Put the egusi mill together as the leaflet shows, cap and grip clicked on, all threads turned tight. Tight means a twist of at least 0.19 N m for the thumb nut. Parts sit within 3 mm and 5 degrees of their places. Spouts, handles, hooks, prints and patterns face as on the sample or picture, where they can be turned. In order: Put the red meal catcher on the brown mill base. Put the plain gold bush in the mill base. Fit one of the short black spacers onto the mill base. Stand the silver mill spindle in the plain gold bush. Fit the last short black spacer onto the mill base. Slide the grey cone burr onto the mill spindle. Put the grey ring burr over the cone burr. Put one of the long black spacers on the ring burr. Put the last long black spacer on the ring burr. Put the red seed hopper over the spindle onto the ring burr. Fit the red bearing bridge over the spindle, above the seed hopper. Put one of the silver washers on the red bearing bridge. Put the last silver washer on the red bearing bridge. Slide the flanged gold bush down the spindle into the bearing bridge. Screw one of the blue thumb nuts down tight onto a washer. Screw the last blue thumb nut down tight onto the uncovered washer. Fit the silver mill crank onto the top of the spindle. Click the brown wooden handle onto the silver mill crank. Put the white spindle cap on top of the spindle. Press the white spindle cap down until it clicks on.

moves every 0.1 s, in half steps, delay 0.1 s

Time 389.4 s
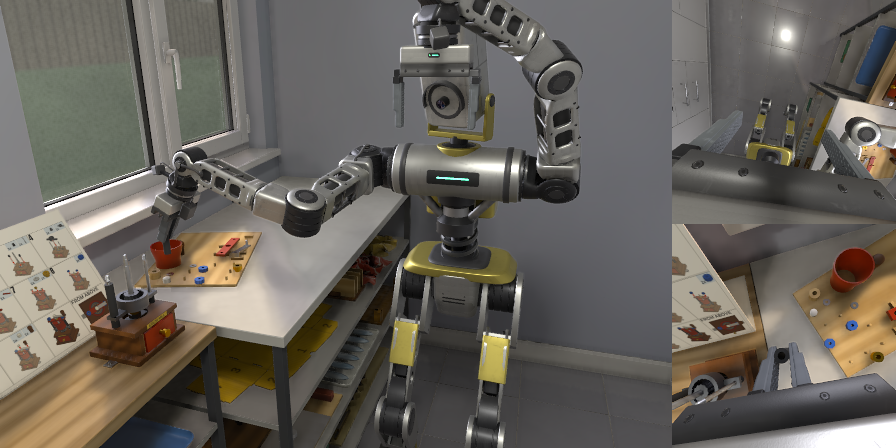C519 R395607549456588517536500593015e483583518 L542535479500600500407500536110e599515506

R510456409
R511456411
R511458419
R510464430
R507476450
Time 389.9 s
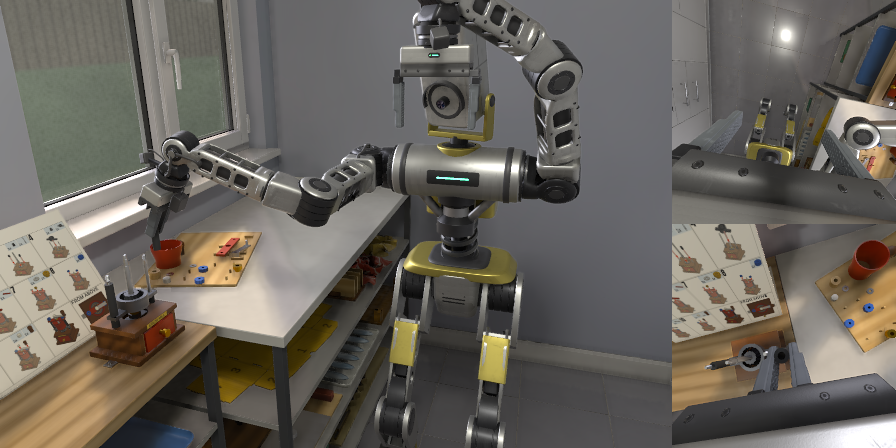C519 R397597528456588517536500593015e487578515 L542535479500600500407500536110e599515506

R503484470
R500494485500500500500
hold
hold
hold
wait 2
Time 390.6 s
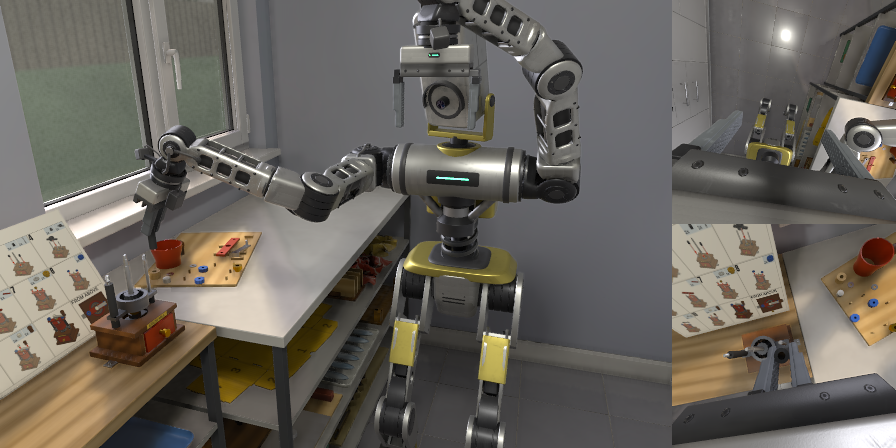C519 R398594522456588517536500593015e488575515 L542535479500600500407500536110e599515506

hold
R490502499
R479506500
R475514499
R475522499
R485522500
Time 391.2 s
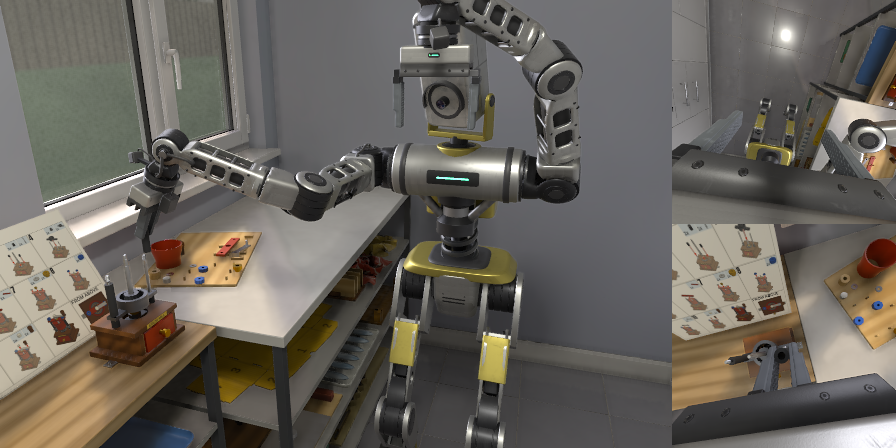C519 R393597522456588517536500593015e484575517 L542535479500600500407500536110e599515506

R496518501
R501516498
hold
hold
R499512497
R499506497
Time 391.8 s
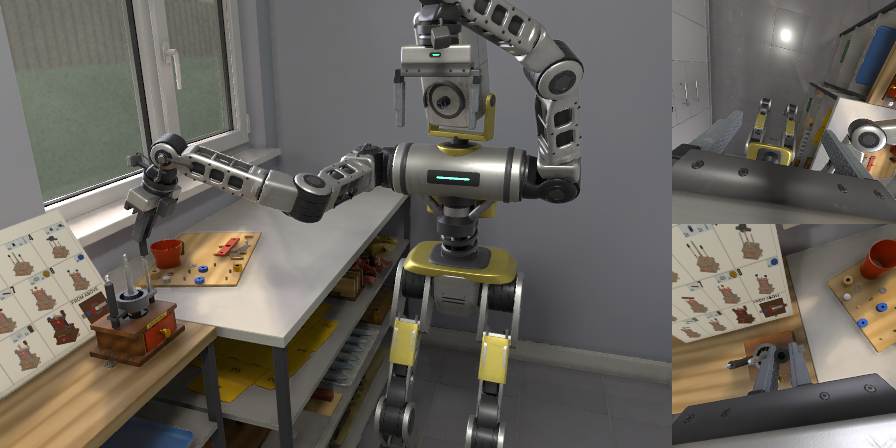C519 R393597522455588517537501593015e484576517 L542535479500600500407500536110e599515506

R499500497
R501496498
hold
hold
hold
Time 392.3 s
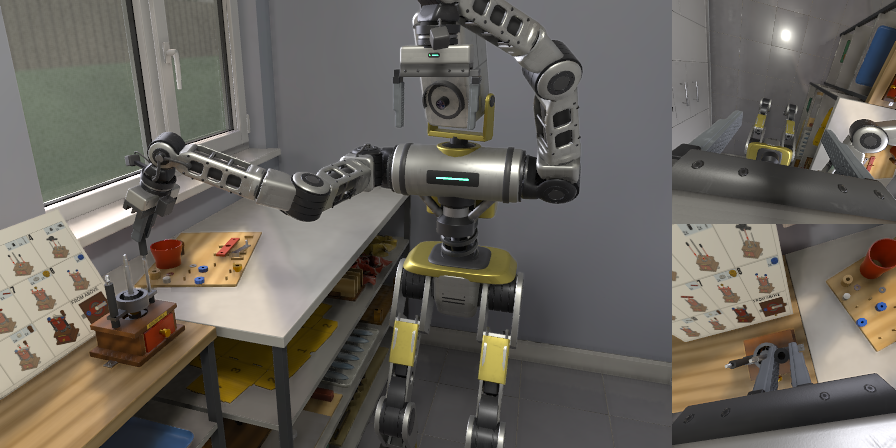C519 R393597522456588517536500593015e484575517 L542535479500600500407500536110e599515506

hold
R500498500500498500500
R500500500
R500504500
R500510500
R500514500
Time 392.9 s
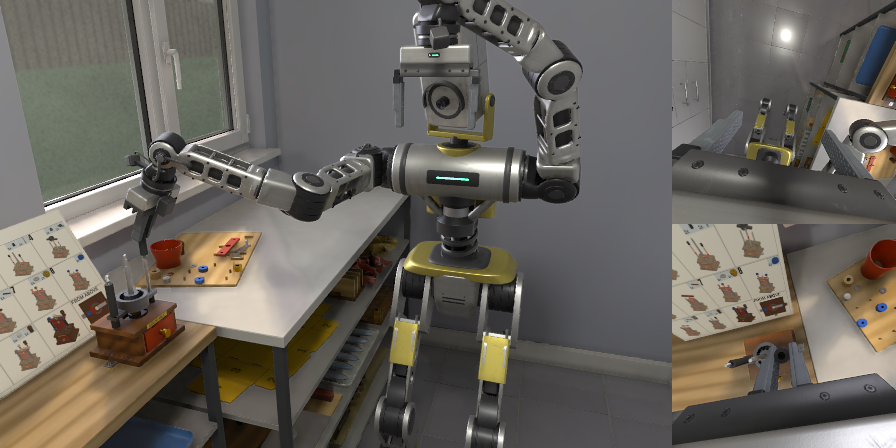C519 R393597522456588517536500593015e484575517 L542535479500600500407500536110e599515506

R500516500
R500514500
R500510500
R500506500
hold
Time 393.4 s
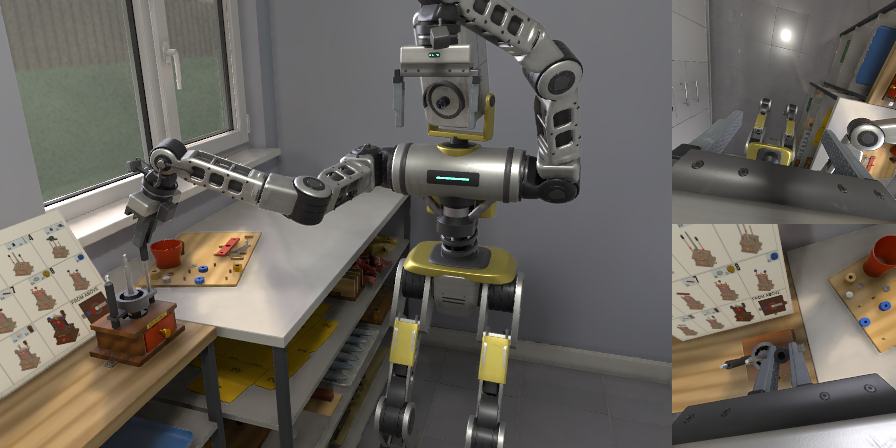C519 R393600522456588516536501593015e484577517 L542535479500600500407500536110e599515506

hold
R500494500
R502484501
R510470503
R520468504
R527478502
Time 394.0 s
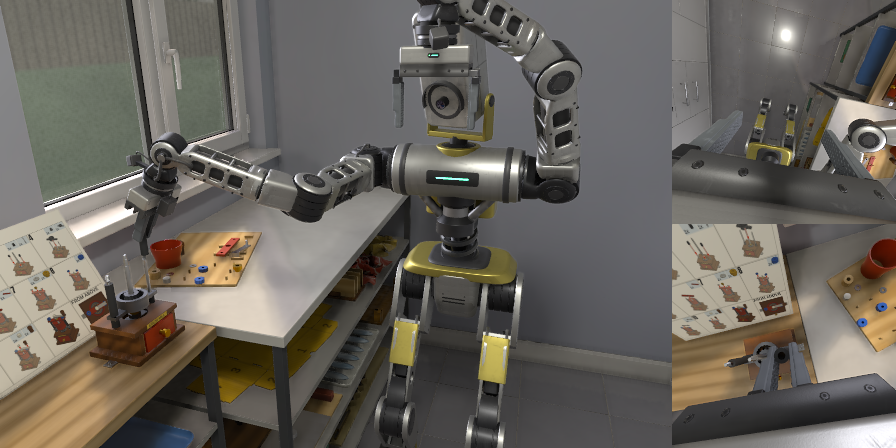C519 R395595522456588516536500593015e485575516 L542535479500600500407500536110e599515506

R525490501500502500500
R514498502
hold
R500500500
hold
hold
